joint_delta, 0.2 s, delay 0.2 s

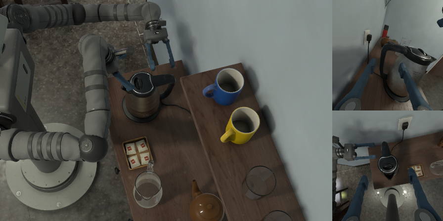R joints 106 13 -79 107 -135 117 41, 480 61 358, 41 10 -91, 24 -97 0, 124. L joints 35 34 -17 76 -94 88 -90, 627 183 185, 23 -95 -21, -96 -26 13, 72. Camera 550 -735 1903, 5 38 -92, 100 -1 5

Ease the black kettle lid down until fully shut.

R501499500499501501499500 L484524526529508525509552
